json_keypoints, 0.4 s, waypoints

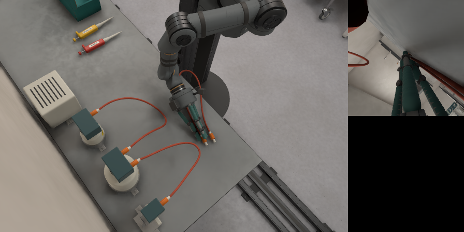R 338 -369 20, 93 -13 -34, -34 4 -94, 19. Base. Camera 533 -759 1064, -29 31 -91, 63 77 6
{"arm": {"points": [226.7, -354.0, 61.4, 344.9, -370.0, 38.3, 331.7, -368.4, 2.0]}, "base": [0.0, 0.0, 0.000]}

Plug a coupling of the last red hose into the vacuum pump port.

{"arm": {"points": [226.6, -354.7, 85.9, 341.5, -370.6, 53.6, 334.5, -369.8, 34.7]}}
